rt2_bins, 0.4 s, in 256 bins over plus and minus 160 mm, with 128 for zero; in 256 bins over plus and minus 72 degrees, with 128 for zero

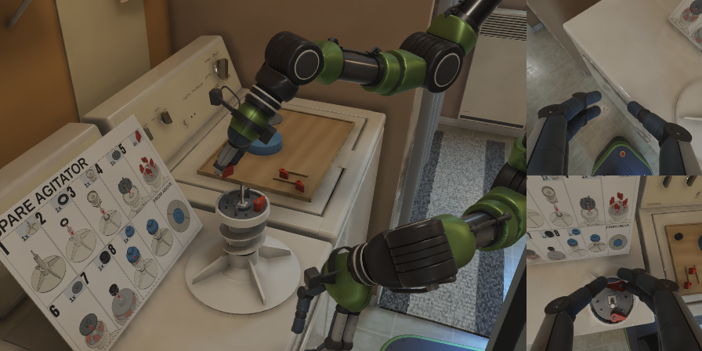R 613 268 257, 46 -16 -88, -15 -98 10, 18, tips 0 -18 145, 12 12 145, -12 22 146. L 400 521 137, 39 31 -87, 62 -79 0, 36, tips 0 27 146, 12 -26 147, -12 -26 147. Base. Camera 341 1038 776, 21 -80 -56, -97 -26 1

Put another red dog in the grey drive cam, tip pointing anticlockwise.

0 128 134 110 126 127 128 249 128 128 128 128 128 128 128 128 128 128 128 128 128 128 128 182 128 128 128 128 128 128 128 128 128 128 128 128
